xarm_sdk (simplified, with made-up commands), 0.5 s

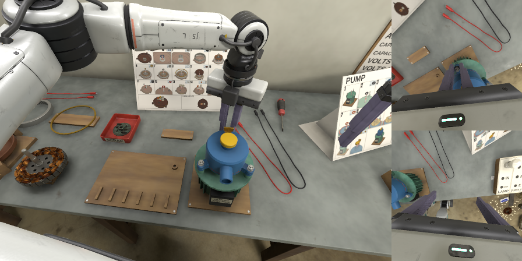R 441 -287 278, 0 0 -100, -11 -99 0, 128. L 508 22 181, 0 0 -100, -24 -97 0, 18. Base. Head 15 48. Camera 146 20 560, 65 17 -74, 26 -97 0
right.set_servo_cartesian([441.2, -287.2, 278.5, -179.8, 0.0, -6.6])
right.set_gripper_position(849)
left.set_servo_cartesian([507.6, 22.0, 181.5, -179.9, 0.0, -13.6])
left.set_gripper_position(119)
base.move(0.0, 0.0, 0.0)
head.move(15.1, 47.9)

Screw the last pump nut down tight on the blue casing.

right.set_servo_cartesian([441.2, -287.2, 278.4, -179.8, 0.1, -6.6])
left.set_servo_cartesian([505.4, 31.1, 181.5, -180.0, 0.0, 49.4])
head.move(15.3, 47.8)
